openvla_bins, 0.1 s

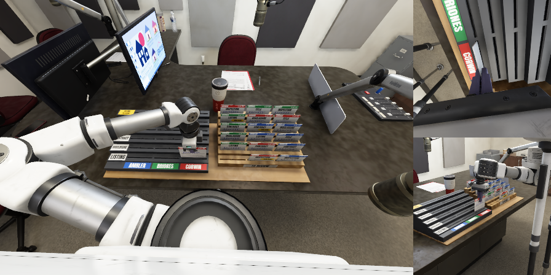R -61 53 602, 0 61 79, 2 -79 61, 1. Base. Head 2 52. Camera 633, 0 -61 -79

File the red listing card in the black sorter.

128 129 130 128 128 128 1 128 128 128 128 128
